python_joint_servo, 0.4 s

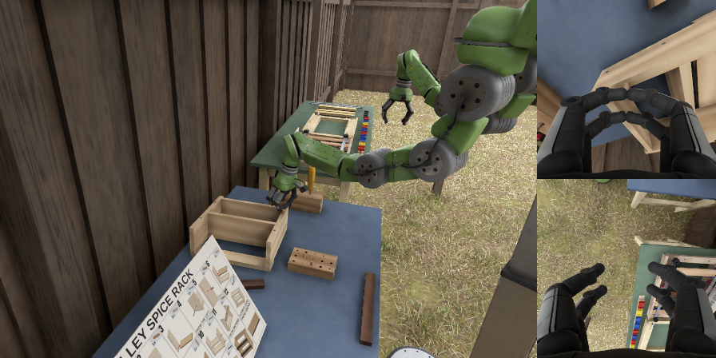R joints 27 27 52 37 120 149 56, 576 -447 344, 6 -1 -100, 80 59 4, 60, tips 19 -38 146, 18 38 147, -18 38 146, -18 -38 147. L joints -1 15 35 42 26 -99 -56, 628 209 125, 17 7 -98, -6 100 6, 0, tips 18 7 130, 18 -6 131, -18 -7 132, -18 6 132. Torso joints 834. Base. Camera -172 1035 790, 65 -62 -43, -68 -73 3
right.servo_j([0.473, 0.473, 0.906, 0.652, 2.097, 2.595, 0.978])
right.gripper.move(0.060)
right.move_thumb(0.019, -0.038, 0.146)
right.move_index(0.018, 0.038, 0.147)
right.move_middle(-0.018, 0.038, 0.146)
right.move_ring(-0.018, -0.038, 0.147)
left.servo_j([-0.010, 0.261, 0.612, 0.741, 0.458, -1.727, -0.969])
left.gripper.move(0.000)
left.move_thumb(0.018, 0.007, 0.130)
left.move_index(0.018, -0.006, 0.131)
left.move_middle(-0.018, -0.007, 0.132)
left.move_ring(-0.018, 0.006, 0.132)
torso.move(0.834)
base.move(0.000, 0.000, 0.000)

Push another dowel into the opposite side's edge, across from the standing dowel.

right.servo_j([0.469, 0.486, 0.890, 0.649, 2.100, 2.588, 0.986])
right.move_ring(-0.018, -0.039, 0.147)
left.servo_j([-0.006, 0.305, 0.522, 0.695, 0.408, -1.613, -1.017])
left.move_thumb(0.018, -0.016, 0.112)
left.move_index(0.018, 0.026, 0.100)
left.move_middle(-0.018, 0.027, 0.098)
left.move_ring(-0.018, -0.027, 0.099)
